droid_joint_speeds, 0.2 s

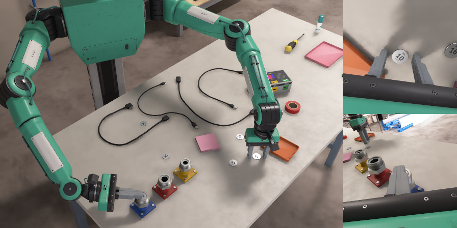R joints 91 21 -134 50 -135 -51 58, 830 -88 73, 32 93 -17, 94 -33 -1, 0. L joints 92 33 -110 48 105 -76 -6, 777 383 12, 0 -1 -100, -33 -94 1, 46. Torso joints 590. Base. Camera 1492 -222 1065, -68 25 -69, 35 94 0

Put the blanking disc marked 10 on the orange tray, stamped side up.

[0.00, 0.00, 0.00, -0.01, 0.00, 0.00, 0.00, 1.00, 0.00, 0.00, 0.00, 0.00, -0.01, 0.00, 0.00, 0.58, 0.000, 0.000, 0.000, 0.00]
